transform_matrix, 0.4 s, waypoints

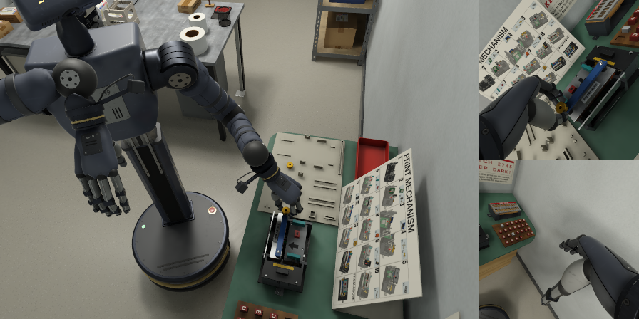R 433 73 477, 0 0 -100, 100 0 0, 96, tips 15 -12 123, 21 106 124, 4 106 125, -13 107 122, -28 104 102. L 390 450 119, 3 3 -100, -74 -67 -4, 18, tips 15 -31 124, 23 -64 125, 6 -64 125, -10 -43 56, -22 -42 51. Base. Camera 861 269 1020, -61 7 -79, 22 97 -8
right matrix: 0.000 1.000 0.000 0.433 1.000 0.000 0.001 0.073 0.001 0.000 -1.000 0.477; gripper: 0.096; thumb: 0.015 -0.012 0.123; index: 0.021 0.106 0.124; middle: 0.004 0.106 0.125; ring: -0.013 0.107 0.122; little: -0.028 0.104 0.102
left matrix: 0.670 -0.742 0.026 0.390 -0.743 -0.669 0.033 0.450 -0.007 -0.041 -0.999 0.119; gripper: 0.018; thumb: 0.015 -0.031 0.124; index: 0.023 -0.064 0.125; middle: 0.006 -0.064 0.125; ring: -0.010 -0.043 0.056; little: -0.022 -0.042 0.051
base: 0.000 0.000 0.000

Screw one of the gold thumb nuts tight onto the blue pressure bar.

right matrix: 0.000 1.000 0.000 0.434 1.000 0.000 0.000 0.073 0.000 0.000 -1.000 0.476
left matrix: 0.422 -0.906 0.042 0.389 -0.907 -0.422 0.016 0.449 0.003 -0.045 -0.999 0.118; gripper: 0.003; thumb: 0.017 -0.048 0.119; index: 0.023 -0.056 0.123; middle: 0.006 -0.055 0.122; ring: -0.010 -0.044 0.056; little: -0.021 -0.041 0.052
